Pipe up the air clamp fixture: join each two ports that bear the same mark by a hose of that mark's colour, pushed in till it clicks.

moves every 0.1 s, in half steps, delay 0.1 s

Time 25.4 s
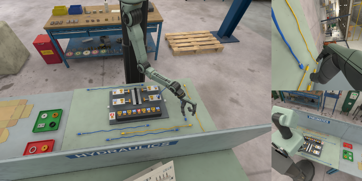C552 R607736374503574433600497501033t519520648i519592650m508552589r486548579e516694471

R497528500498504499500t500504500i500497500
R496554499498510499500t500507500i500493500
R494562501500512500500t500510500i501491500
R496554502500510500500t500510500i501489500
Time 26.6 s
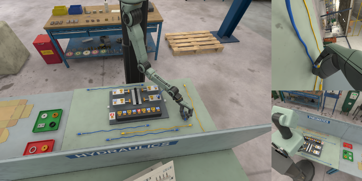C552 R606754374498574433600496492001t519541648i521570650m508552589r486548579e517694471

Rt505534484i507466482
Rt505536483i507464481m500500496r500500497
Rt505535484i507465482m500500496r500500497
Rt506533485i507466483m500500496r500501497
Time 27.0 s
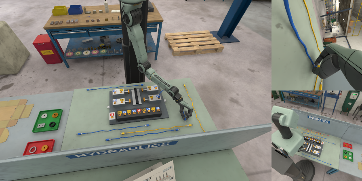C552 R606754374498574433600496492000t518543648i522568650m508552583r486548574e517694471

Rt506530487i506469485m500500496r500501497
Rt506527489i505472487m500500496r500501497
R500498500t507529488i506470486m500500496r500501497
R500480500502502501500t507534484i507465482m500501497r500501497
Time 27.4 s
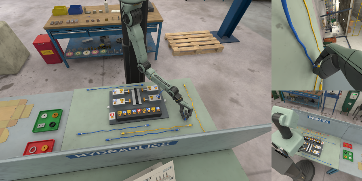C552 R606754374498574433600496492000t518543648i522569650m508552578r486550570e517694471

R500456497506504499500t507533486i506467484m500501498
R495428496518506497500t506526490i505473488m500501498r500501498
R490412497529510496500t505518494i503480493m500501497r500501498
R485406496541514495500t505519493i503479492m500501498r500502498
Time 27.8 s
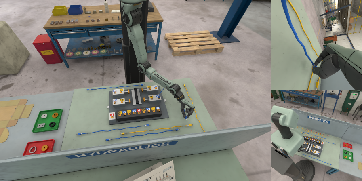C552 R605740374496582443599496487000t518542648i522569650m508554575r486551567e517694470

R480406493546518494500t506524491i505476490r500501499
R478408492549520491500t506528489i506472487m500500501
R472414493550520490500t505531487i502468484r500500501
R457432495549518488500t508532485i496466480
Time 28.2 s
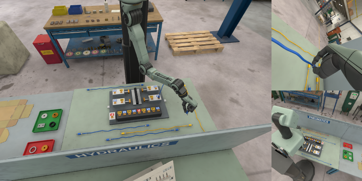C552 R600721375497597476596496472000t516544647i524568650m508554575r486552566e521689458

R440454500547518487500t512535484i505463480
R423476501547518484500i506464480
R411492501548520483500t512536483i506465481
R404500503547520482500
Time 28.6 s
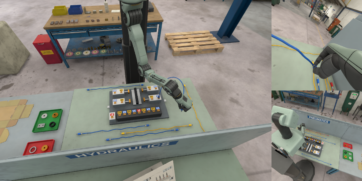C552 R584715376508599510591497458000t517543648i523568650m508554575r486552567e514688452

R405502504546518479500
R404504506545518477500
R403506507543520476500
R403508507542520475500t512536483
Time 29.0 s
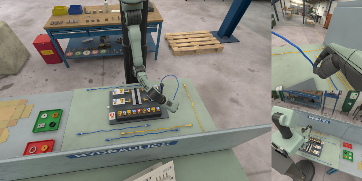C552 R564715379528588539583498444000t517543648i522568650m508554575r486552567e502689451

R406514507540518474500
R417530506535516477500
R432544506527514481500
R462546505515508489500
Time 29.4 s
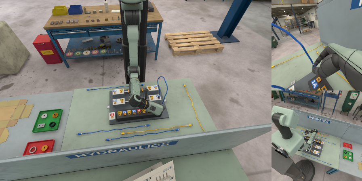C552 R546720381549568555575499434000t521542648i522568650m508554575r486552567e492691453

R489540504505502497500
R502524501
Rt506531486i505471486
Rt505524490i504477490m500501498r500500498
